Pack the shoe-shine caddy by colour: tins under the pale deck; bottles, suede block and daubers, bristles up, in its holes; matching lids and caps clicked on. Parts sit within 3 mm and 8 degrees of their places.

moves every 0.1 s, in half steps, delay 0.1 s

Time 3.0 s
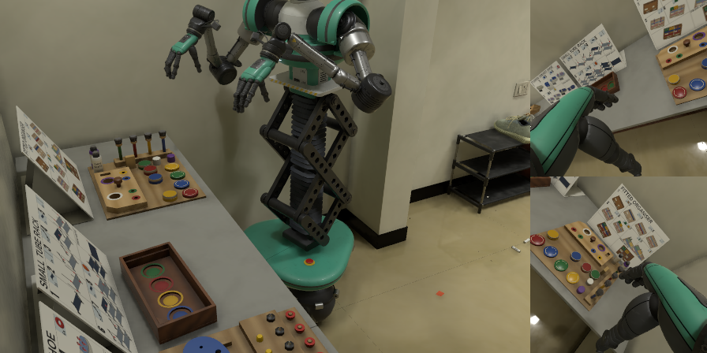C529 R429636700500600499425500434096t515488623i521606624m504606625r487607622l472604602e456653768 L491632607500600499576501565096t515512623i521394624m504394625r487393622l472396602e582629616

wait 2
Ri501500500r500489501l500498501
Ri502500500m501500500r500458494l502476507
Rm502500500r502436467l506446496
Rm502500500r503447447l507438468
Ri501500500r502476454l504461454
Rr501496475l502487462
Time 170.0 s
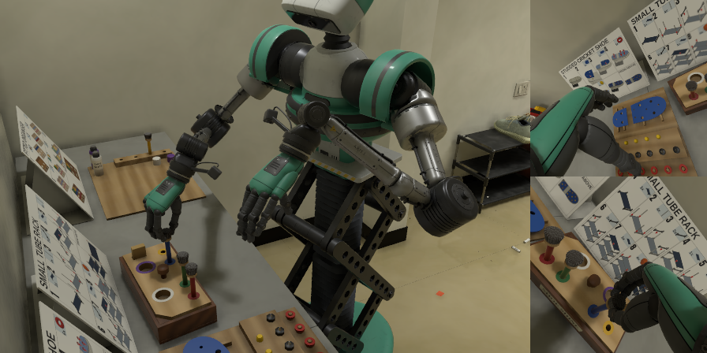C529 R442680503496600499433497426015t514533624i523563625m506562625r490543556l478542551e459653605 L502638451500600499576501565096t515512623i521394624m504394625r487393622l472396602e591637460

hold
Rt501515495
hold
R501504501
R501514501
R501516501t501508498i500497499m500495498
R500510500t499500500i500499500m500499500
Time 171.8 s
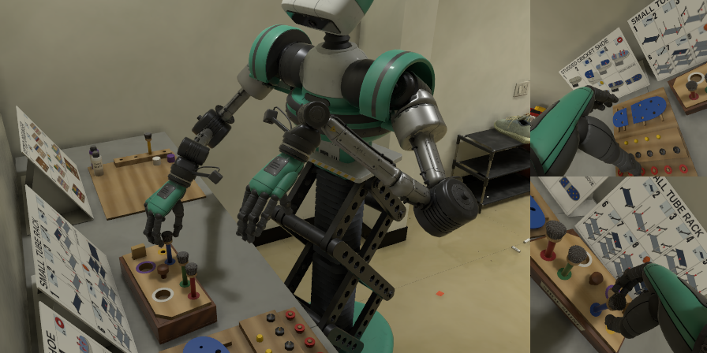C529 R442683503496600499433497426037t515521625i524573625m506573626r490541562l478540556e460653606 L502638451500600499576501565096t515512623i521394624m504394625r487393622l472396602e591637460

R500458500r500500502l500500502
R500446503r500500502e484484494
R498456509500504500500r500500502
R487472526500512500500t500498500i500502500m500502500l501500501
R474482549500522500500
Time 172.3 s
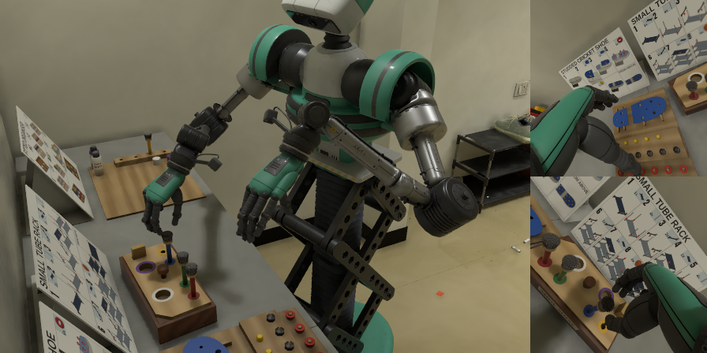C529 R442674504496600499432497427037t515521625i524572625m506573626r490541565l478540558e457651605 L502638451500600499576501565096t515512623i521394624m504394625r487393622l472396602e591637460

R461490576500530500500
R455496594501536499500l500499501
R453496603501540499500
R452498607500542500500
R452500610500542500500e504478579
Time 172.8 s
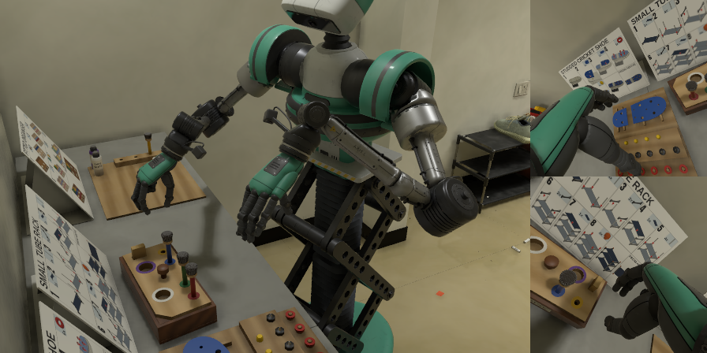C529 R431672525497600500414497449040t515519625i524574625m506575626r490541566l479539560e457650618 L502638451500600500576501565096t515512623i521394624m504394625r487393622l472396602e591637460

R452502613500540500500e506470580
R455500613501540499500e508466580
R456500614501538499500
R456502614501536499500
R458504615500534500500
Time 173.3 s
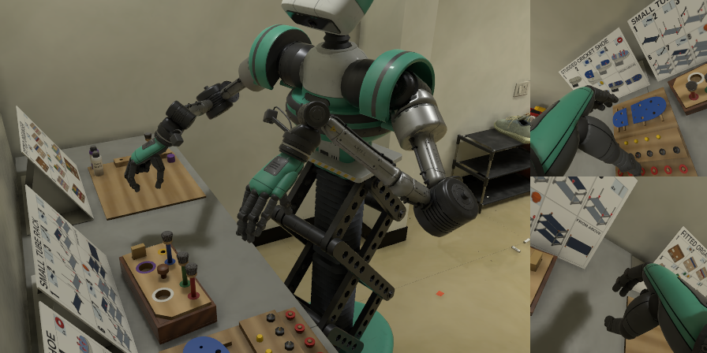C529 R420673553498600501402498481040t515519625i524574625m506575626r490541566l479539560e460643639 L502638451500600500576501565096t515512623i521394624m504394625r487393622l472396602e591637460

R459502617500532500500
R462502617500530500500
R465502614501526499500
R468504614501524499500
R468504616500520500500
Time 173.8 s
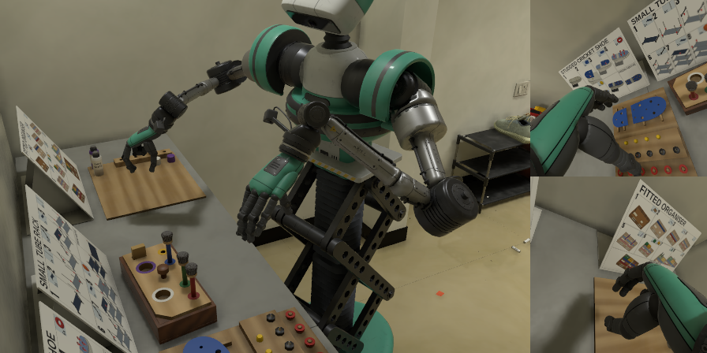C529 R410674582499600500400499507040t515519625i524574625m506575626r490541566l479539560e466628658 L502638451500600500576501565096t515512623i521394624m504394625r487393622l472396602e591637460

R468506619500518500500
R471508622503516500500
R472508623503514500500
R474508622501512499500e565516518
R475508620500510500500e557508514
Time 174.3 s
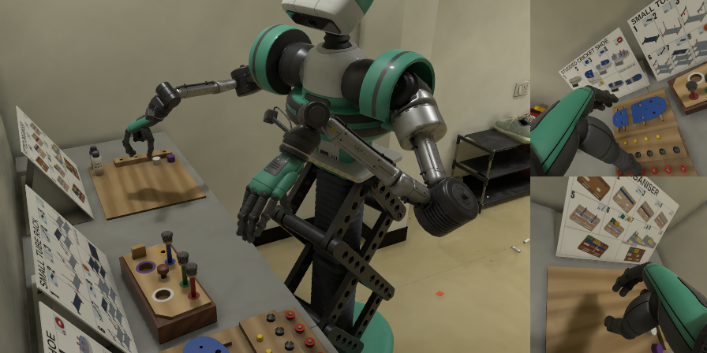C529 R402675612499600500402499521040t515519625i524574625m506575626r490541566l479539560e485634666 L502638451500600500576501565096t515512623i521394624m504394625r487393622l472396602e591637460

R478508620500506500500e552506511
R479508621500504500500e546504509
R481510623e537500509
R482508621e530496508
R485510621e526494507
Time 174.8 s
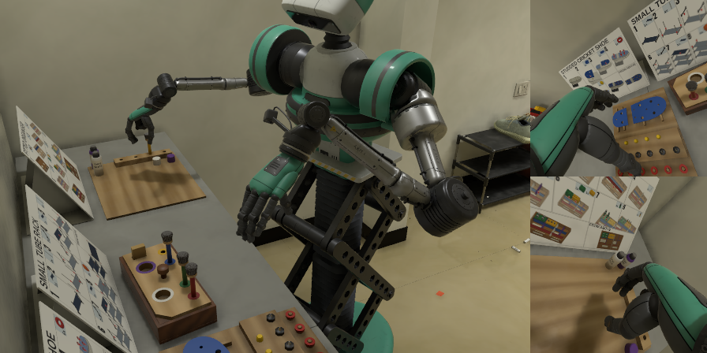C529 R396678642500600500403500525040t515519625i524574625m506575626r490541566l479539560e497635669 L502638451500600499576501565096t515512623i521394624m504394625r487393622l472396602e591637460

R485508621500498500500
R488510621500496500500
R489512622500496500500
R493512607500496500500
R494512581
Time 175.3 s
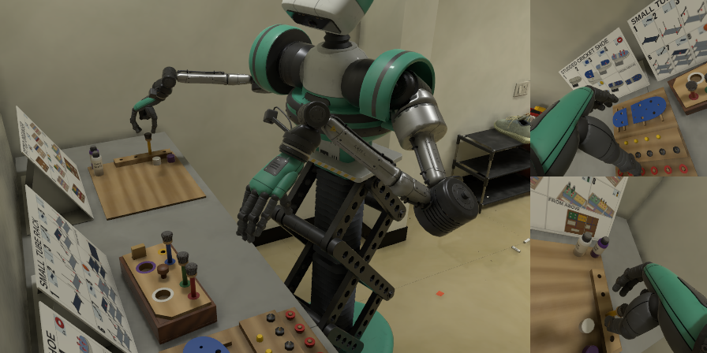C529 R393680669501600500403501523040t515519625i524574625m506575626r490541566l479539560e501634671 L502638451500600499576501565096t515512623i521394624m504394625r487393622l472396602e591637460

R497510548501498501500
R498506523
hold
hold
hold
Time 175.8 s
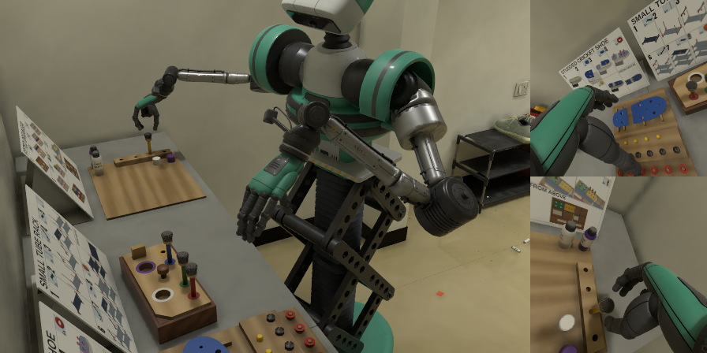C529 R392682681500600500402500521040t515519625i524574625m506575626r490541566l479539560e500633671 L502638451500600499576501565096t515512623i521394624m504394625r487393622l472396602e591637460

R500500500500508500500
R500500500500518500500
R499498499500526500500e500500500
R499498499500532500500
R499498499500536500500
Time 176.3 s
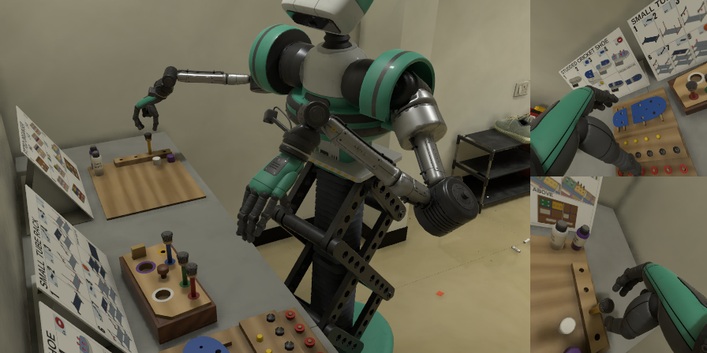C529 R392682681500600500406500534040t515519625i524574625m506575626r490541566l479539560e500633671 L502638451500600499576501565096t515512623i521394624m504394625r487393622l472396602e591637460

R499498499500536500500
R500498500501536501500
R500500500500534500500
R500500500500530500500
R500500500501524499500
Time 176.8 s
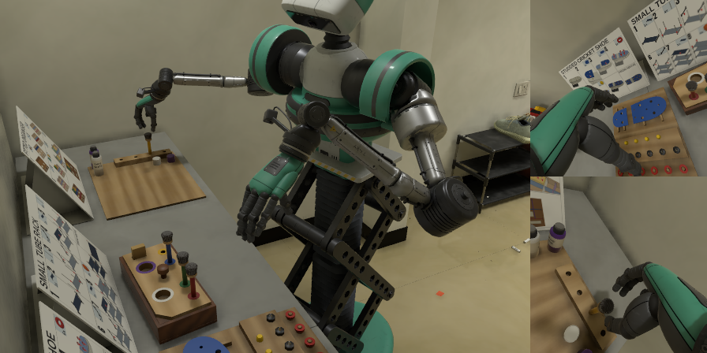C529 R392682681499600500420500561040t515519625i524574625m506575626r490541566l479539560e497635669 L502638451500600499576501565096t515512623i521394624m504394625r487393622l472396602e591637460

R500502500
R497508500500504500500
R499530501
R499550501e498506496
R501548501e500504497
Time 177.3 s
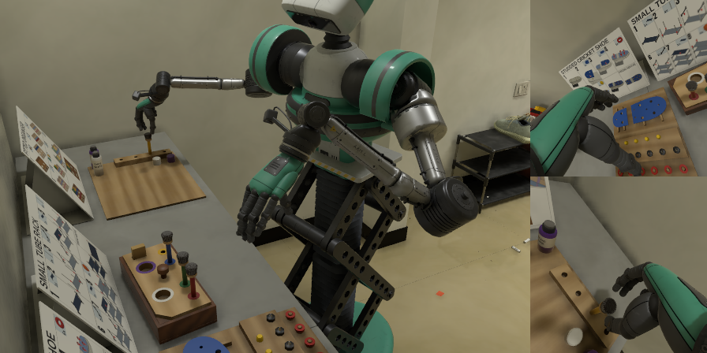C529 R392686681500600500426500567040t515519625i524574625m506575626r490541566l479539560e495636668 L502638451500600499576501565096t515512623i521394624m504394625r487393622l472396602e591637460

R500528500
hold
R500502500
hold
Rt500506500i500496500m500494500
hold
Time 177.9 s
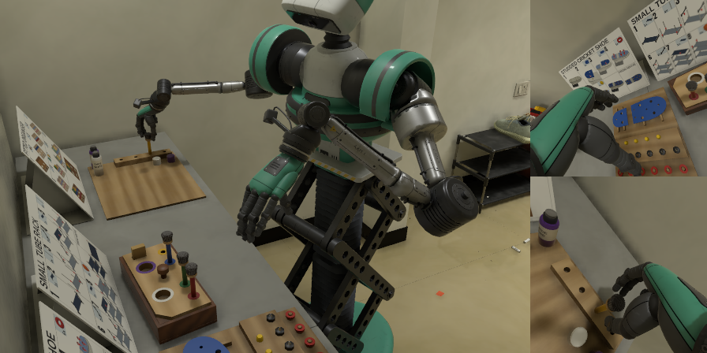C529 R392691681500600500426500567040t515519625i524574625m506575626r490541566l479539560e495637668 L502638451500600499576501565096t515512623i521394624m504394625r487393622l472396602e591637460

Ri500496501m500494500
Rt500505500i500496501m500494500
Rt500504500i500495500m500494500
Rt500505500i500493500m500494500
Rt500505500i500493500m500494500
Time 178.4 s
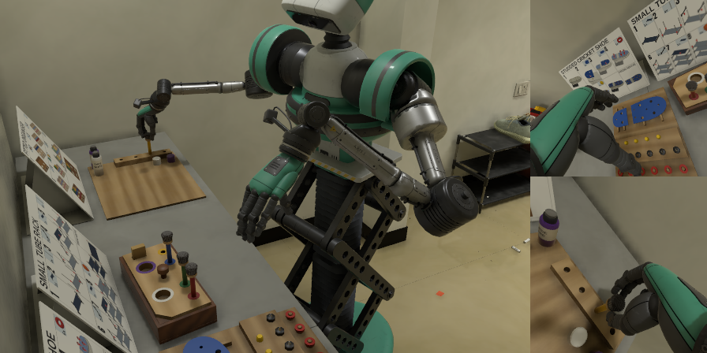C529 R392691681500600500426500567025t515527625i524568626m506565626r490541566l479539560e495637668 L502638451500600499576501565096t515512623i521394624m504394625r487393622l472396602e591637460

Rt500505500i500494500m500494500
Rt500500499i500493499m500496499
Rt500505498i499496498
Rt501512496i499495498m500496497r500500498l500501498
Rt502519495i498495498m499494497r500500497l501500497
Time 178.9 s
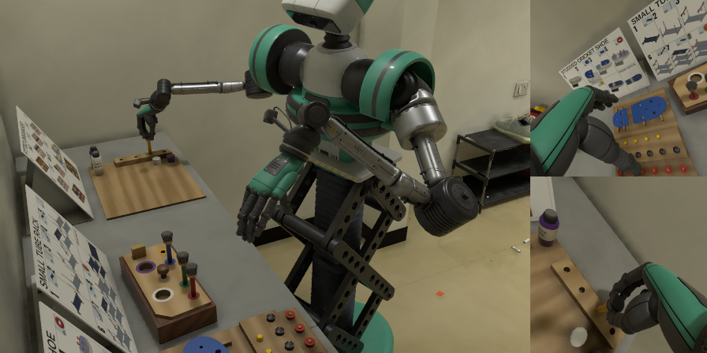C529 R392691681500600500426500567017t515528625i524560626m506560626r490541566l479539560e495637668 L502638451500600499576501565096t515512623i521394624m504394625r487393622l472396602e591637460

R500480500i499493498l501501497
R501448499r500500497l501501497
R501440499m500493497r500500497
R501464499i498491497l500500498
R500490500r500500497l500500498
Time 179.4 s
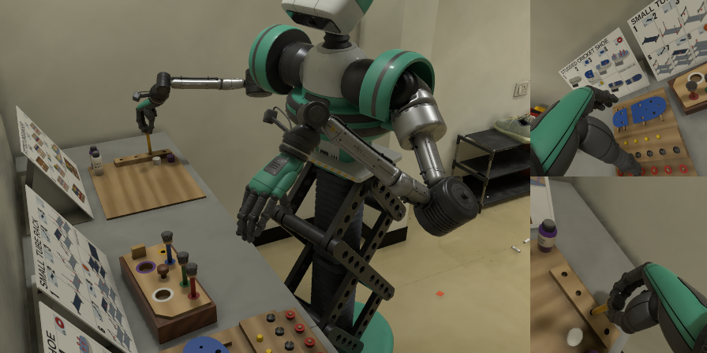C529 R392684681499600500426499567015t515531624i524562626m506560625r490541561l479540555e496636669 L502638451500600499576501565096t515512623i521394624m504394625r487393622l472396602e591637460

hold
Rr500501497l500501498
R501498496
R507492474500494500500
R514488445500486500500r499501498l500501498
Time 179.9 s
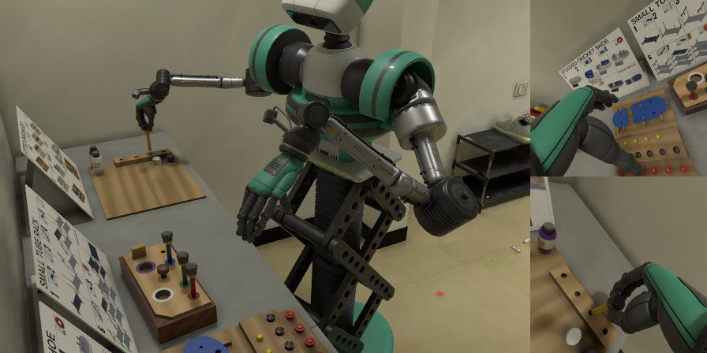C529 R392683681500600500426500567015t515531624i524562626m506560625r490541558l479541553e496636669 L502638451500600499576501565096t515512623i521394624m504394625r487393622l472396602e591637460

R521486414500478500500e523500504
R527484392500474500500e524498506
R531484382500472500500e520498505
R531484382500472500500
R531486382499470499500
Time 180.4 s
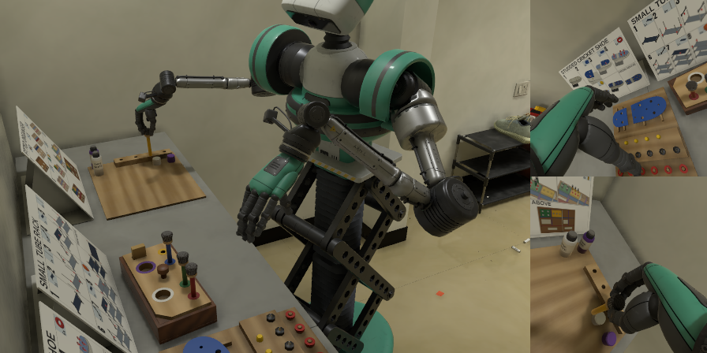C529 R397679660499600501415499553015t515531624i524562626m506560625r490542556l478542551e501636669 L502638451500600499576501565096t515512623i521394624m504394625r487393622l472396602e591637460

R531486382499470499500
R529488381499470499500e492496500
R529486381499470499500e482492502
R531488379499470499500e475490501
R532488381499470499500e466492499
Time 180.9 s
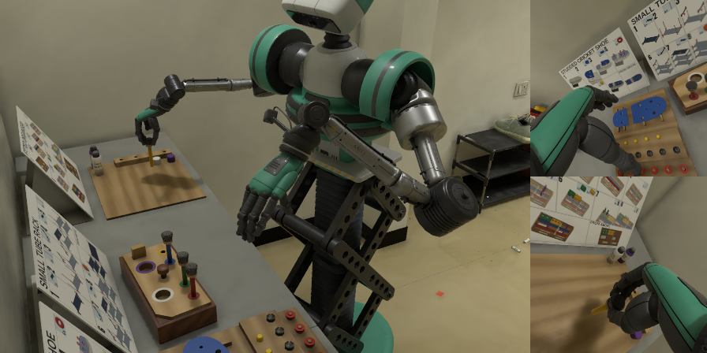C529 R405675631499600500404499530015t515531624i524562626m506560625r490542556l478542551e500636670 L502638451500600499576501565096t515512623i521394624m504394625r487393622l472396602e591637460

R529488381500472500500e457492497
R529490381500472500500e446488494
R529488381499470501500e437482489
R529488381499470499500
R529488381499470499500
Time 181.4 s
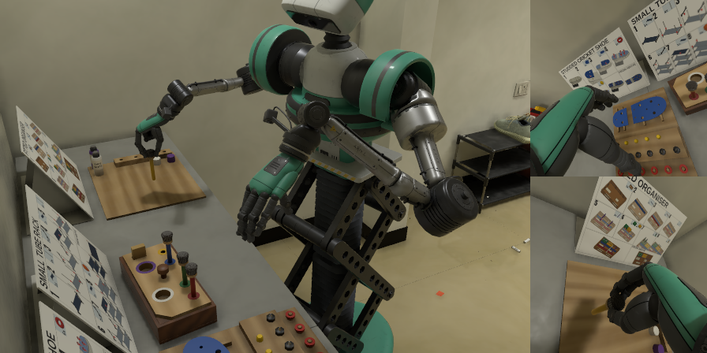C529 R413673601498600500400498505015t515531624i524562626m506560625r490542556l478542551e488633668 L502638451500600499576501565096t515512623i521394624m504394625r487393622l472396602e591637460

R528488382497472500500
R526490397497474500500e413448471
R522492410497478500500e416434470
R519492423500480500500e423434466
R515494433500484500500e447482463
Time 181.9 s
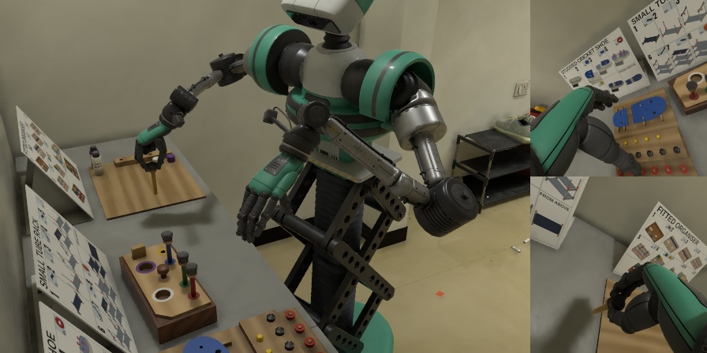C529 R420670574499600500402499482015t515531624i524562626m506560625r490542556l478542551e467621662 L502638451500600499576501565096t515512623i521394624m504394625r487393622l472396602e591637460

R512494436499484499500e475546459
R516498434496484499500
R517496427497482500500
R522496410500478500500
R527494390500474500500
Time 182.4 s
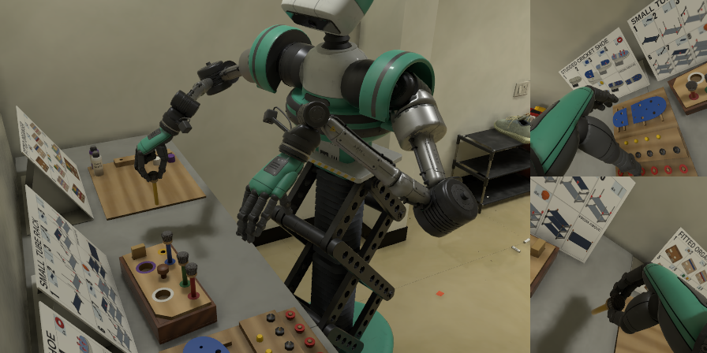C529 R424669557499600499405499467015t515531624i524562626m506560625r490542556l478542551e459629651 L502638451500600499576501565096t515512623i521394624m504394625r487393622l472396602e591637460

R531494379500470500500
R532496378499470501500
R531496379497470500500
R530498389497474500500
R524500408499478499500
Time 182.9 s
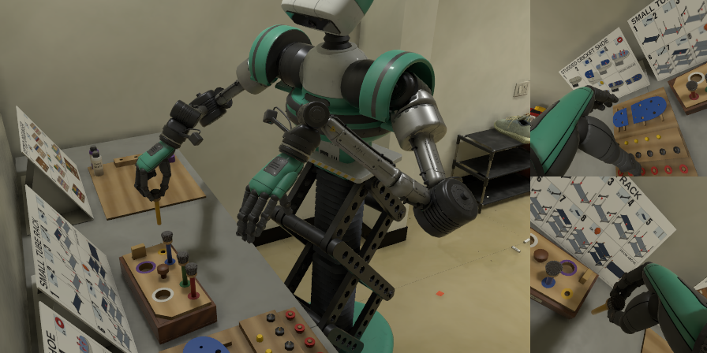C529 R432668528499600499416498445015t515531624i524562626m506560625r490542556l478542551e455645624 L502638451500600499576501565096t515512623i521394624m504394625r487393622l472396602e591637460

R516502434500484500500
R507502466
R502500491497498500500
R499500501
hold
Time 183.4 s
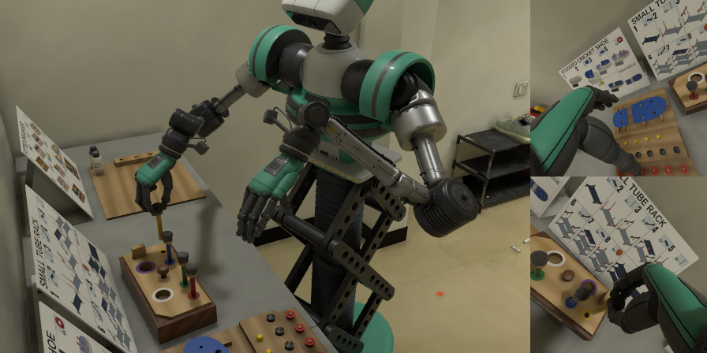C529 R435668513499600499424499436015t515531624i524562626m506560625r490542556l478542551e454648611 L502638451500600499576501565096t515512623i521394624m504394625r487393622l472396602e591637460

hold
R497514497505500494500e497494494
R493534496512500484500
R487542491516500479500
R482540487516500479500
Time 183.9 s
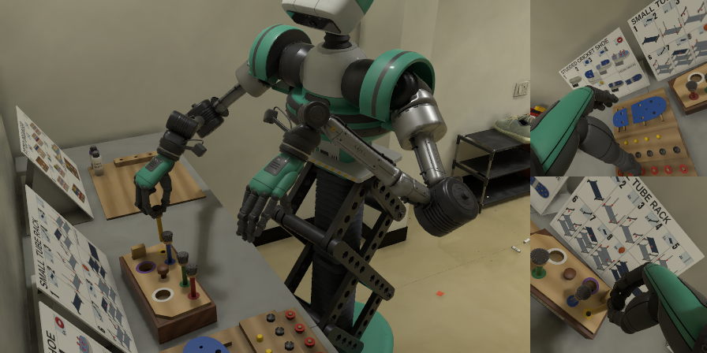C529 R435671513504600502424504436015t515531624i524562626m506560625r490542556l478542551e454647610 L502638451500600499576501565096t515512623i521394624m504394625r487393622l472396602e591637460

R485528487511500485500
R493522493
R496512496500500500500t501515495r500501500
R494506497
R500502500493500507500
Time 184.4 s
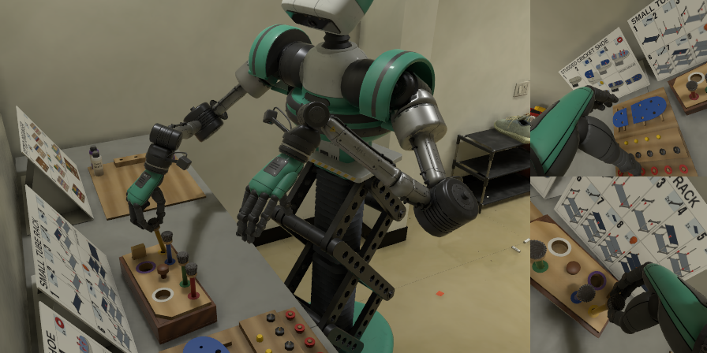C529 R432678511514598510425517436015t515531624i524562626m506560625r490542556l478542551e454647604 L502638451500600499576501565096t515512623i521394624m504394625r487393622l472396602e591637460

R509502508489500515500
R516504515487500518500
R519504517487500518500
R516506515488500513500
R512508511492500509500
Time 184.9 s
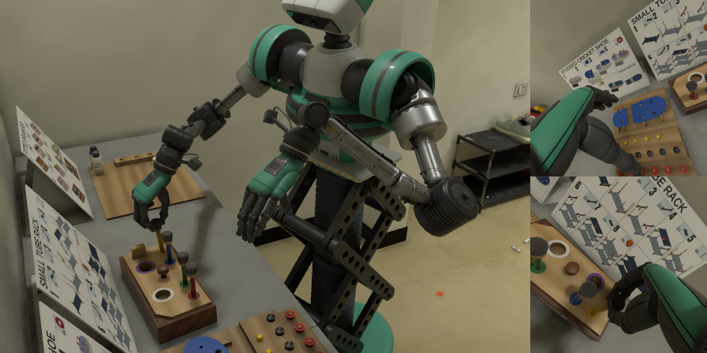C529 R434679512504600501424504435015t515531624i524562626m506560625r490543556l478542551e456649611 L502638451500600499576501565096t515512623i521394624m504394625r487393622l472396602e591637460

R506506505496500504500
R503502500
hold
hold
hold
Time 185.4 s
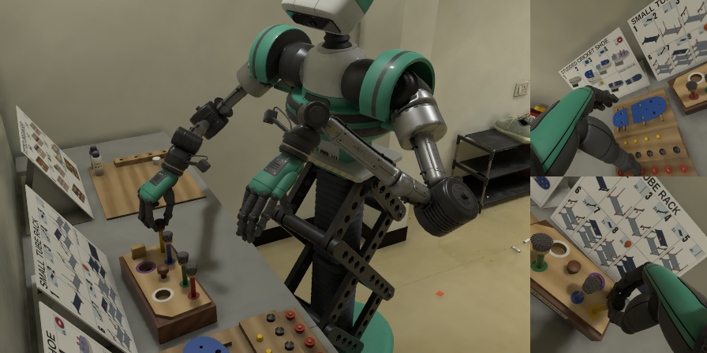C529 R436680513499600497424498436015t515531624i524562626m506560625r490543556l478542551e457650615 L502638451500600499576501565096t515512623i521394624m504394625r487393622l472396602e591637460

R500508500
R500516500t501511497i499493498m500495498
R501516501t500504499i500498499m500498499
Rt500499500i500501500m500501500
Rt500499500i500502500m500501500
Rt500498500i500502500m500502500
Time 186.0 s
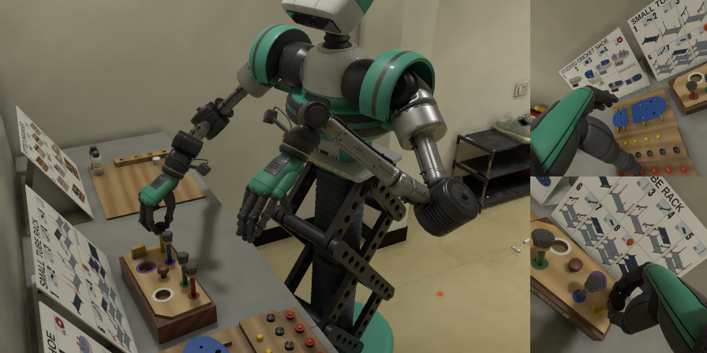C529 R436682513499600497424498435016t514531624i524562625m506560625r490543556l478542551e458651615 L502638451500600499576501565096t515512623i521394624m504394625r487393622l472396602e591637460

Rt500498500i500502500m500503500
Rt500494500i500506500m500508500r500499501l500499501
Rt501492500i499508500m500510500r500497503
Rt501494500r500498506l501498505
Rr500499504l501499504
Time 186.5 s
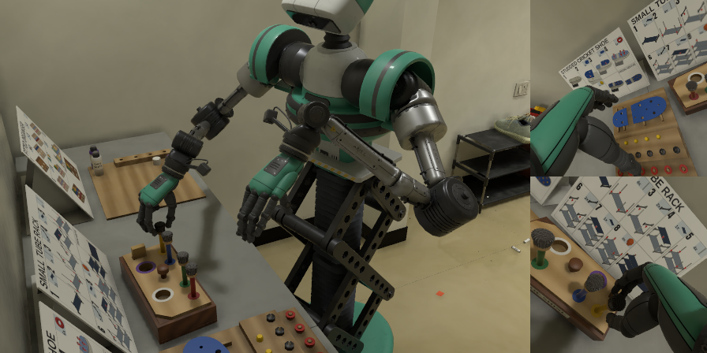C529 R436683513499600498424498436032t515523624i524570626m506570625r490541558l478541552e458651615 L502638451500600499576501565096t515512623i521394624m504394625r488393622l472396602e591637460

Ri500501500r500500503
Rr500500502l501498503
R500494500r500500502l501499503
R500470500r500500502
R500440500r500500502
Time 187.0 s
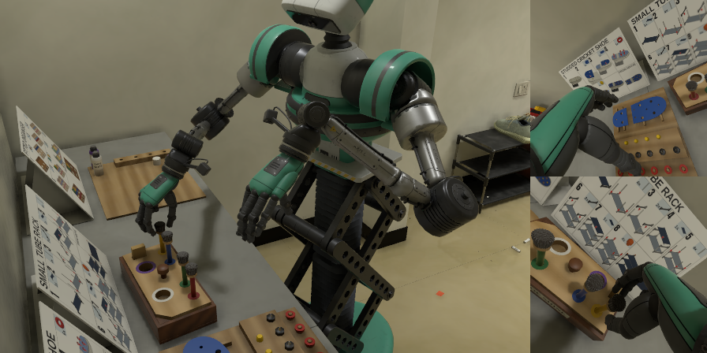C529 R436682513499600498424498436036t515521624i524572626m506573625r490540563l479538558e458651615 L502638451500600499576501565096t515512623i521394624m504394625r488393622l472396602e591637460

R500414500r500500502l500500501
R499406501t500497500i500503500m500503500r500500502l500500501e474474482
R495428506500502500500t500496500i500504500m500504500
R485460516500504500500
R465482541501510499500
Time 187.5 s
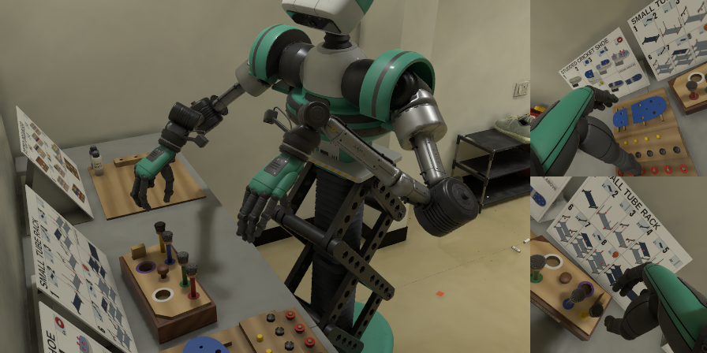C529 R435664514499600497423497436042t515519624i524575626m506576625r490540566l479539559e453646612 L502638451500600499576501565096t515512623i521394624m504394625r487393622l472396602e591637460

R444486568501514499500l500500501
R432490590500518500500
R430492599500520500500
R430492601500520500500
R433492604500520500500
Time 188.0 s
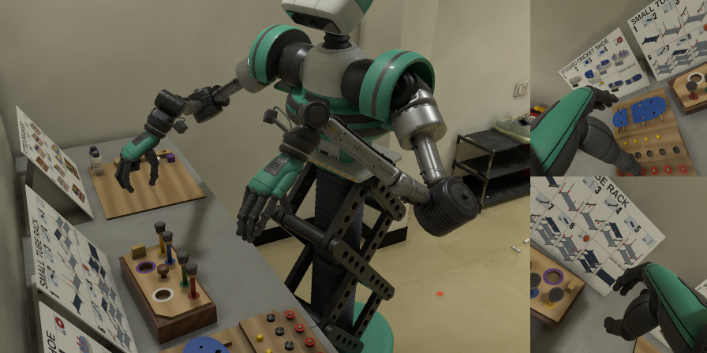C529 R420661533499600498415498447044t515517624i524576626m506577625r490540566l479539560e453641626 L502638451500600499576501565096t515512623i521394624m504394625r487393622l472396602e591637460

R438494605501518501500
R440496608503516500500
R448496609501512499500e520420591
R452494607500510500500e526410588
R461494597e536448568
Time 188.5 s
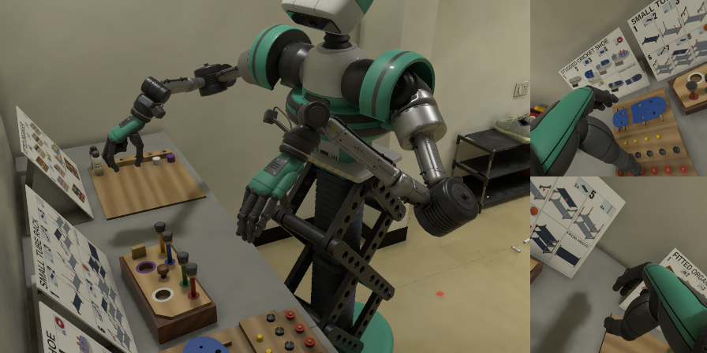C529 R405660560499600498409499459044t515517624i524576626m506577625r490540566l479539560e456628648 L502638451500600500576501565096t515512623i521394624m504394625r487393622l472396602e591637460

R468496589e546504544
R471500592e555542531
R470498605e564554525
R472500618503498500500
R477502624503494500500
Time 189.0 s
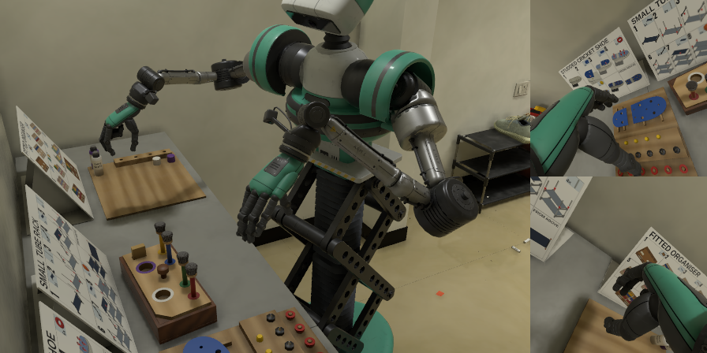C529 R396659584499600498408498461044t515517624i524576626m506577625r490540566l479539560e469628660 L502638451500600500576501565096t515512623i521394624m504394625r487393622l472396602e591637460

R482502624501490499500
R487502622501486499500
R492502622503482500500
R497504623503480500500
R501504619501478499500
